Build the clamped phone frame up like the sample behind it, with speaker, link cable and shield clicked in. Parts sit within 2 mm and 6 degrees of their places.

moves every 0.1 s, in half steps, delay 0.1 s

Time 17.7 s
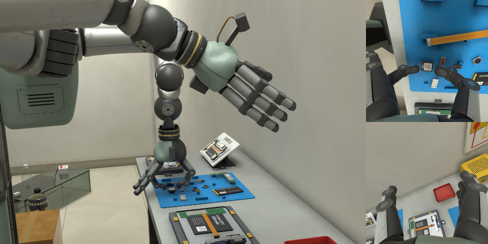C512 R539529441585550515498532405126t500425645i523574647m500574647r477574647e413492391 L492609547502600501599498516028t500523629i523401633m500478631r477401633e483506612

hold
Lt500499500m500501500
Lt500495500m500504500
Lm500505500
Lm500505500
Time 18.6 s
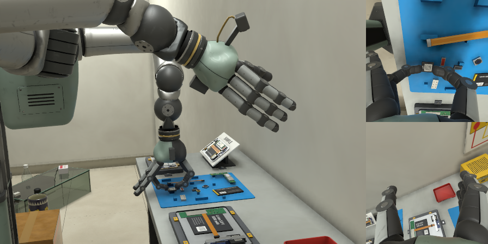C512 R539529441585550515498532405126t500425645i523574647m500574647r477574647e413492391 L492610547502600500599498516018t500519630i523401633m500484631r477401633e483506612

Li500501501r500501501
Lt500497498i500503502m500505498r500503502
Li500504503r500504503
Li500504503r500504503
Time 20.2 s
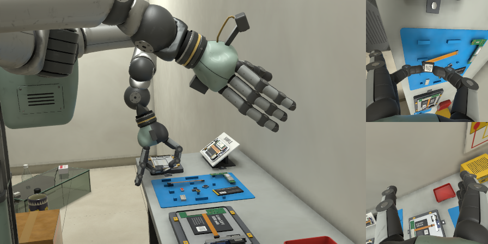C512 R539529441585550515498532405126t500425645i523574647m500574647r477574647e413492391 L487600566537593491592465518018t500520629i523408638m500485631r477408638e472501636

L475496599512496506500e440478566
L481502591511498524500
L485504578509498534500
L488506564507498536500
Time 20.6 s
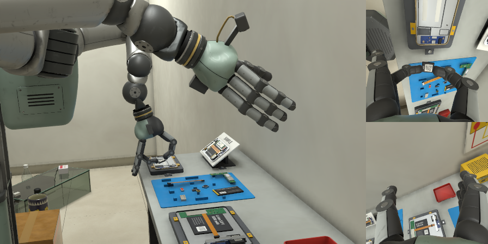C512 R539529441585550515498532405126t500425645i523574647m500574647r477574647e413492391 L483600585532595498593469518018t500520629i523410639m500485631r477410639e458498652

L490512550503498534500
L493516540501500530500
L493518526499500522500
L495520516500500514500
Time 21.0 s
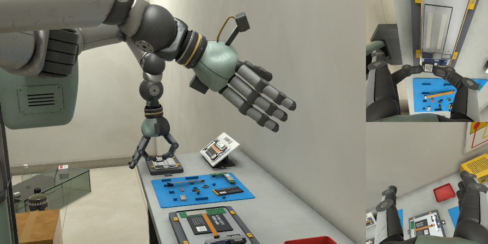C512 R539529441585550515498532405126t500425645i523574647m500574647r477574647e413492391 L480603597505600501598495518018t500520629i523410639m500485631r477410639e452496657

L496514508
hold
L498500500
hold
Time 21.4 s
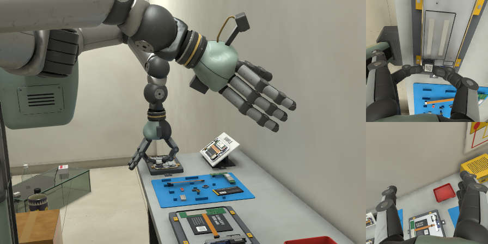C512 R539529441585550515498532405126t500425645i523574647m500574647r477574647e413492391 L480606599501600501598499518018t500520629i523410639m500485631r477410639e452498657

hold
L500502500
L500506500500500502500
L498508502
L498508502
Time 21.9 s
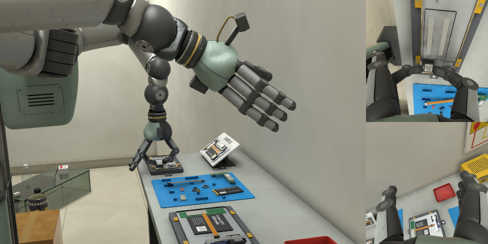C512 R539529441585550515498532405126t500425645i523574647m500574647r477574647e413492391 L480607598500600501598500518018t500520629i523410639m500485631r477410639e453499656

L496506500
hold
hold
Lt500497499
Lt500499500i500498499m500502499r500498499
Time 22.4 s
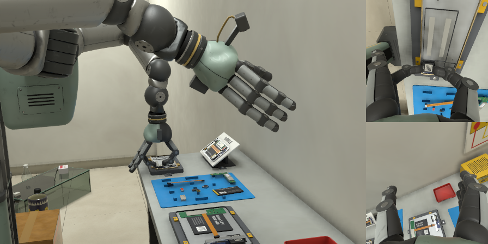C512 R539529441585550515498532405126t500425645i523574647m500574647r477574647e413492391 L480608598500600501598500518018t500520629i523410639m500485631r477410639e453500656

Lt500501500i500499500m500499500r500499500
hold
Lt500501500
Lt500503500i500495496m500495500r500495496
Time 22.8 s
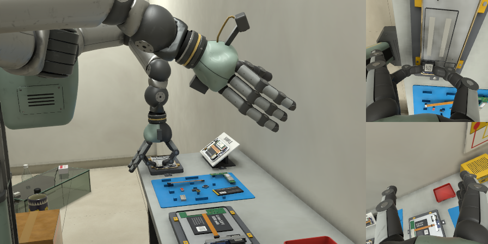C512 R539529441585550515498532405126t500425645i523574647m500574647r477574647e413492391 L480608598500600501598500518019t500520629i523410639m500484631r477410639e453500656

Lt500502500i500491493m500496500r500491493
Lt500501500i500493495r500493495
hold
L498496502i500496497r500496497
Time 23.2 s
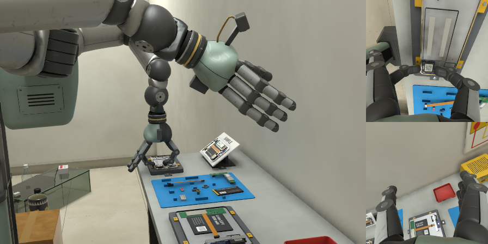C512 R539529441585550515498532405126t500425645i523574647m500574647r477574647e413492391 L480608598500600501598500518024t500522629i523406636m500480631r477406636e453500656

L498490502i500496496r500496496
L498490502i500496496r500496496
hold
Li500497498r500497498
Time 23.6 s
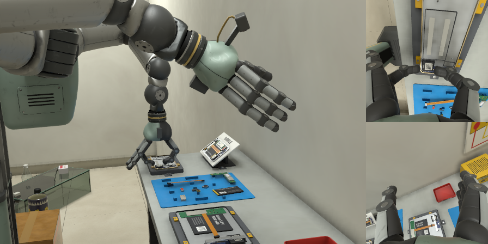C512 R539529441585550515498532405126t500425645i523574647m500574647r477574647e413492391 L480607599500600501598500518025t500522629i523403634m500480631r477403634e453499656

L500498500
Lt500499500i500494495m500501500r500494495
Lt500496500m500505500
Lt500495500
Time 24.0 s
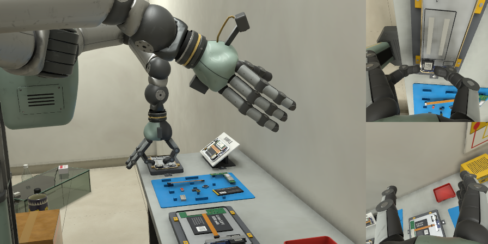C512 R539529441585550515498532405126t500425645i523574647m500574647r477574647e413492391 L480606598500600501598500518025t500522629i523400632m500480631r477400632e453499656

Lm500506499
L498500502500500498500t500496500
Lt500497500m500503500
L498500502498500498500t500497500
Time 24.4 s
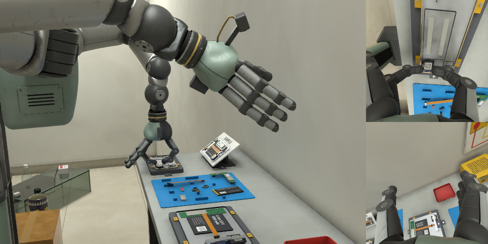C512 R539529441585550515498532405126t500425645i523574647m500574647r477574647e413492391 L480606598501600501598499518014t500518629i523398630m500486630r477398630e453499656

L498500502t500498498m500506497
L498502502t500501500m500501500
L498506502t500499500m500498500
L498510500m500497502
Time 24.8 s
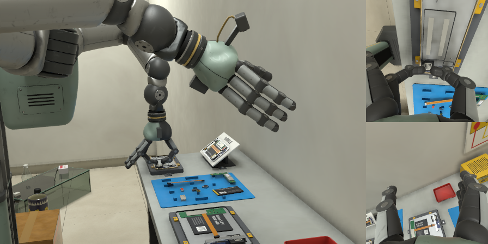C512 R539529441585550515498532405126t500425645i523574647m500574647r477574647e413492391 L480607599501600500598499518008t500515628i523398630m500490629r477398630e452499657

L498512500m500499501e508502492
L496512500
L496514500m500499501
L496516500500500500500t500498500i500501500m500504499r500501500
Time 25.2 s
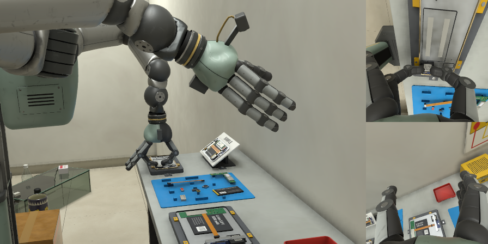C512 R539529441585550515498532405126t500425645i523574647m500574647r477574647e413492391 L480608599502600500598498518009t500515628i523398630m500488629r477398630e453499656

Lt500494498i500503503m500510496r500503503
Lt500490496i500506505m500517492r500506505
L492504500t500488494i500506505m500518489r500506505
L488490500t500503504i500502501m500492505r500502501
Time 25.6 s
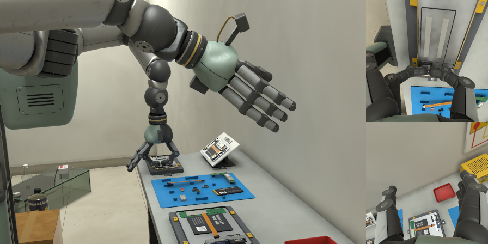C512 R540529441585550515498532405126t500425645i523574647m500574647r477574647e414492391 L481609599502600500598498519000t500511625i523400632m500496625r477400632e453500656

L490486500t500505505i500495495r500495495
Lt500504504
Li500495496r500495496
Lm500498501
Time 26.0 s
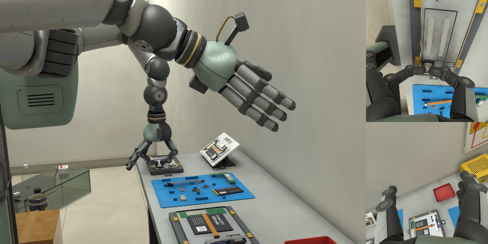C512 R539529441585550515498532405126t500425645i523574647m500574647r477574647e413492391 L480607599502600500598498518005t500513628i523401632m500491629r477401632e453499657

Lt500501500
L498490500t500504500m500495501
L498478500500500498500t500507500m500493500
L502472490500500486500t500506500
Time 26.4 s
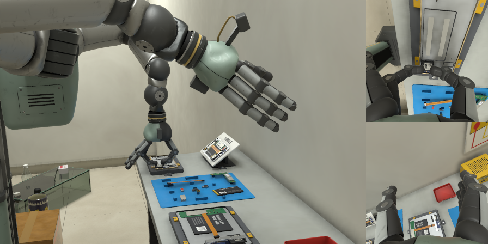C512 R540529441585550515498532405126t500425645i523574647m500574647r477574647e413492391 L480607599501600500598499518010t500515629i523397629m500487631r477398629e453498657

L509474476501500476500
L515478465501500468500
L519482459501500464500
L522486451497502464500
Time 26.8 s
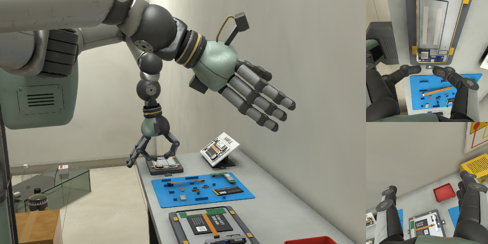C512 R539529441585550515498532405126t500425645i523574647m500574647r477574647e413492391 L483601594517598501597483518021t500520629i523398629m500481630r477398629e453496656

L528488443493502466500
L534492431491502472500e543510459
L543494419489504478500
L549498412490504494500
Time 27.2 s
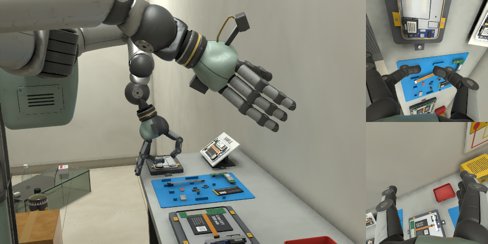C512 R539529441585550515498532405126t500425645i523574647m500574647r477574647e413492391 L489599583539592498591462518022t500520629i523398629m500481630r477398629e461498649

L551502412494502512500
L547506424499502526500
L538508435503502532500
L532510447505502534500
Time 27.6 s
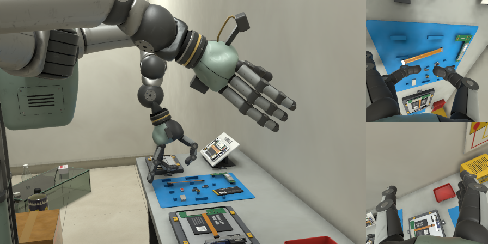C512 R540529441585550515498532405126t500425645i523574647m500574647r477574647e413493391 L501599562535593493592466518022t500520629i523398629m500481630r477398629e473500634

L526512457507502534500e537500423
L521516467509502532500
L517520473509500526500
L509524484505500516500
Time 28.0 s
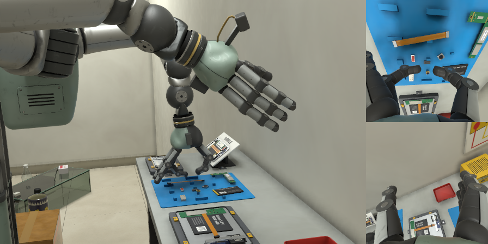C512 R539529441585550515498532405126t500425645i523574647m500574647r477574647e413492391 L506602553513599496598488516022t500520629i523398629m500481630r477398629e481500618

L502522492502500508500
L498512500
L498504502500500500500
L498500502
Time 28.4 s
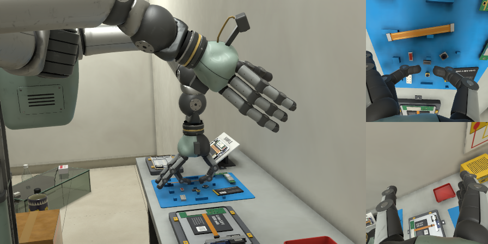C512 R539529441585550515498532405126t500425645i523574647m500574647r477574647e413492391 L508607549502600500599498516022t500520629i523398629m500481630r477398629e483503612

hold
hold
L498502502
L498508502
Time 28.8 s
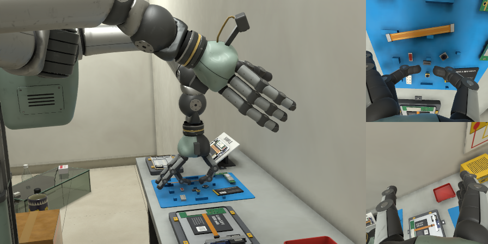C512 R539529441585550515498532405126t500425645i523574647m500574647r477574647e413492391 L508607549502600500599498516022t500520629i523398629m500481630r477398629e483503612

L496510502
L496510500
L498510500
L498510500
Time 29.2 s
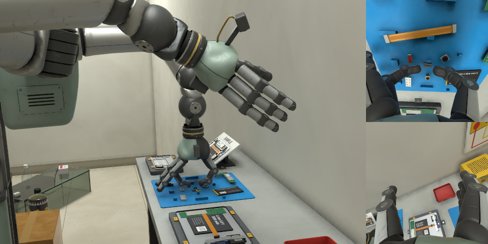C512 R539529441585550515498532405126t500425645i523574647m500574647r477574647e413492391 L508609549502600500599498516022t500520629i523398629m500481630r477398629e483505611

L498508502
L496504502
L496502502
hold
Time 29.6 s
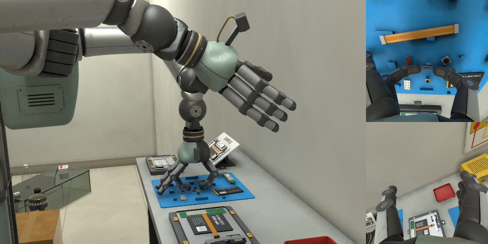C512 R539529441585550515498532405126t500425645i523574647m500574647r477574647e413492391 L508611549502600500599498516022t500520629i523398629m500481630r477398629e484506611

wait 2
Lt500496500m500503500
Lt500494500m500505500
hold
Lt500496500m500505500
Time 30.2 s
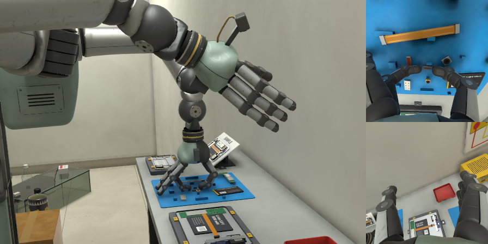C512 R539529441585550515498532405126t500425645i523574647m500574647r477574647e413492391 L508612549502600500599498516019t500519629i523398629m500482630r477398629e484506611

Lt500497500m500505500
Lt500501499m500501499
Lt500499498i500504504m500504498r500504503
Li500506505r500506505
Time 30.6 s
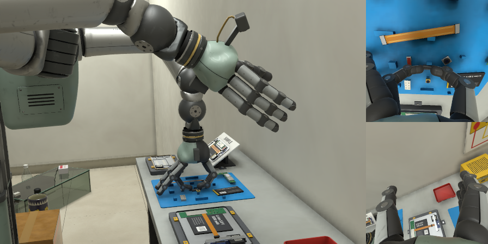C512 R539529441585550515498532405126t500425645i523574647m500574647r477574647e413492391 L508611549502600500599498516012t500516630i523398629m500486631r477398629e484506611

Lt500497498i500506505m500504498r500506505
Lt500497499i500506505r500506505
Li500506505r500506505
Li500505504r500507505
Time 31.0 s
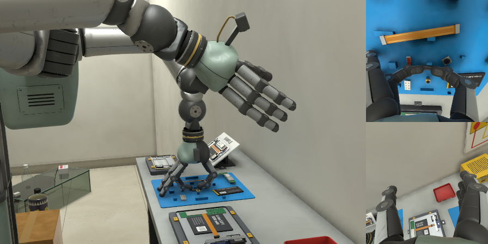C512 R539529441585550515498532405126t500425645i523574647m500574647r477574647e413492391 L508611549502600500599498516012t500516629i523403634m500486630r477404635e484506611

Li500502502r500506504
L500494502
L500486502
L496472510498500494500r500505503
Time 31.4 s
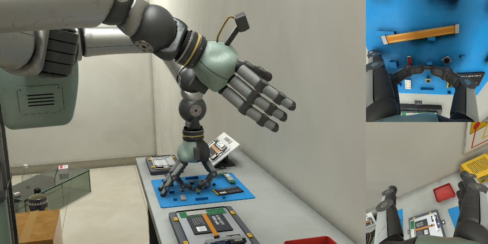C512 R539529441585550515498532405126t500425645i523574647m500574647r477574647e413492391 L508611550501600500599499516012t500516629i523407637m500486630r477408638e484506611

L487456526496500486500
L480450545493500476500
L472458565493500470500
L467466579495498466500e449474596
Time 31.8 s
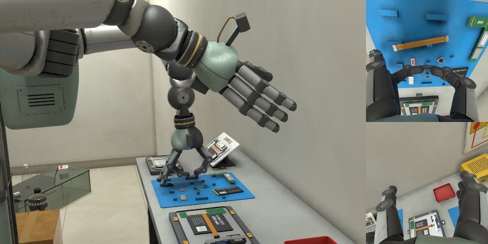C512 R539529441585550515498532405126t500425645i523574647m500574647r477574647e413492391 L506602556514599496598486516012t500516629i523408638m500486630r477412640e480501621

L463472589497498466500e439480598
R498498500 L461478591501498472500e435490592
L461484595505498478500e431492584
L461490597509498484500e429496576
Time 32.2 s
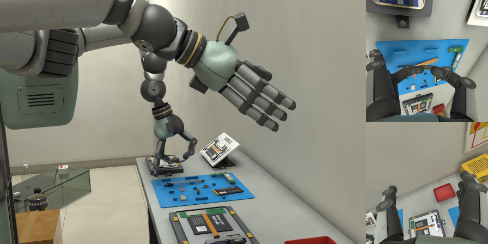C512 R539529442585550515498532405126t500425645i523574647m500574647r477574647e413492391 L499597573535594496593466517012t500516629i523408638m500486630r477412640e467497642

L461492599510498492500e428492566
L463496599512498500500
L465500597512496510500
L465504599509496518500
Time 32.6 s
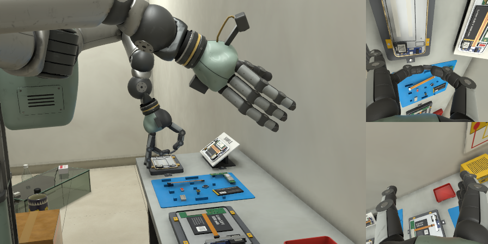C512 R539529441585550515498532405126t500425645i523574647m500574647r477574647e413493391 L490595597540592504590460516012t500516629i523408638m500486630r477412640e450495658

L467506597505498526500
L467512595501498532500e427498535
L471516587495498534500e445498522
L475524573493500532500
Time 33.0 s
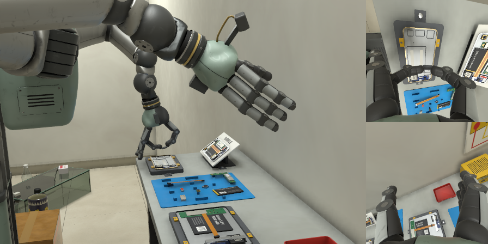C512 R539528442585550515498532405126t500425645i523574647m500574647r477574647e413493391 L483597618521598506596478517012t500516629i523408638m500486630r477412640e432495668

L480534559491500528500
L487538542491500522500e490528508
L493530522e500526502
L496520508500500504500e502522502
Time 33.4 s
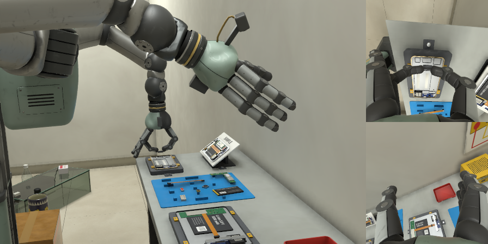C512 R539529442585550515498532405126t500425645i523574647m500574647r477574647e413492391 L479605630502600500598498518012t500516629i523408638m500486630r477412640e426499670

L498508500e504510500
hold
hold
hold
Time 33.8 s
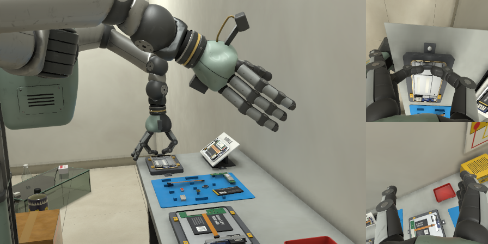C512 R539529441585550515498532405126t500425645i523574647m500574647r477574647e413492391 L479607630501600500598499517012t500516629i523408638m500486630r477412640e427501671

L498498500
L498500500
L498504502500498500500
L500506502
L500506502
L498506500
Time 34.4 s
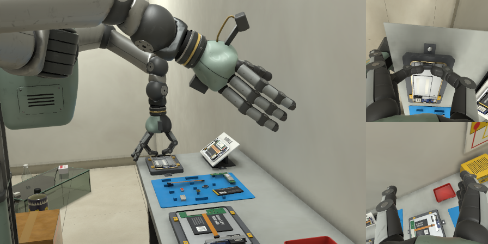C512 R539529442585550515498532405126t500425645i523574647m500574647r477574647e413492391 L479607630501600500598499518012t500516629i523408638m500486630r477412640e427502670

hold
L498500500
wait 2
Lt500498499i500499499m500502499
Lt500499500i500499500m500501500
Lt500501500m500499500
Li500499499
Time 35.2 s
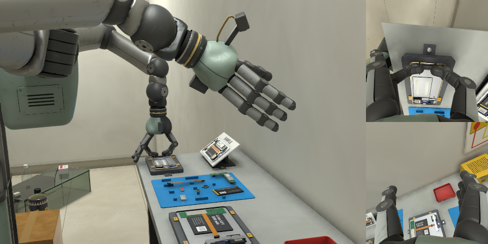C512 R539529442585550515498532405126t500425645i523574647m500574647r477574647e413492391 L479608630501600500598499518012t500516629i523409638m500486630r477412640e427502670

Lt500502500m500498500
Lt500503500i500495496m500497500r500493496
Li500493494r500490493
Li500492494r500490492
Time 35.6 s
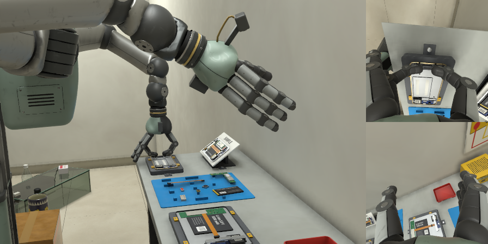C512 R539529442585550515498532405126t500425645i523574647m500574647r477574647e413492391 L479608630501600500598499518017t500518629i523406636m500484631r477408638e427502670

Li500494495r500496496
Li500496497r500492493
hold
Li500497498
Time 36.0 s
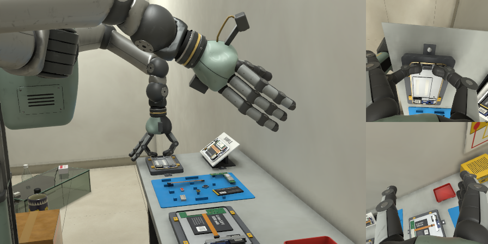C512 R539529442585550515498532405126t500425645i523574647m500574647r477574647e413492391 L479608630501600500598499518018t500519629i523399631m500483631r477403634e427502670

Lr500496496
L498494500i500499499r500496496
L498484500r500497498
L504470494502500494500i500499499r500498498
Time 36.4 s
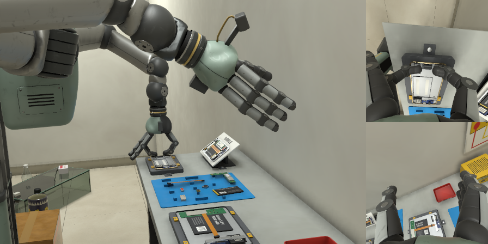C512 R539529442585550515498532405126t500425645i523574647m500574647r477574647e413492391 L479608630501600500598499518019t500519629i523398630m500483631r477401632e427502670

L515456482506500486500r500497497
L525452469511500476500r500498498
L534460457511500468500i500498498
L542470449509500466500e535486485
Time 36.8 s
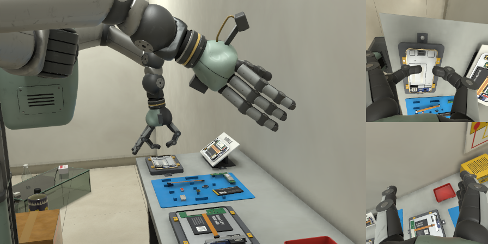C512 R539528442585550515498532405126t500425645i523574647m500574647r477574647e413492391 L484599625514599506597485518019t500519629i523399631m500483631r477398629e427499670

L550476442507500464500
L558480434503502464500
L565486428499502470500
L569488426495502476500
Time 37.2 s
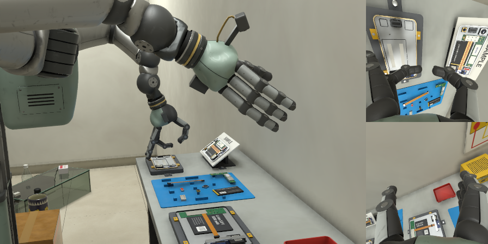C512 R539529441585550515498532405126t500425645i523574647m500574647r477574647e413492391 L496594612539592510590460516019t500519629i523399631m500483631r477397629e436497667

L571494424490502486500e572502456
L573498424490502500500e574496449
L573500424490504512500e578498439
L573504426491502522500e579498429
